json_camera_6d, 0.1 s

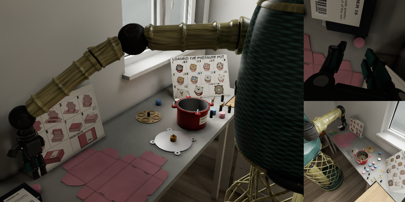R -448 265 1030, 1 90 44, -74 -29 61, 48. Base. Camera 810, 0 -90 -44
{"arm": {"position": [-0.448, 0.265, 1.030], "rotation": [-0.676, 0.334, -0.657, -0.737, -0.294, 0.609], "gripper": 0.048}, "base": [0.000, 0.000, 0.000]}

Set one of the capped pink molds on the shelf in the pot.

{"arm": {"position": [-0.461, 0.295, 1.029], "rotation": [-0.623, 0.354, -0.698, -0.782, -0.271, 0.561], "gripper": 0.048}, "base": [0.000, 0.000, 0.000]}
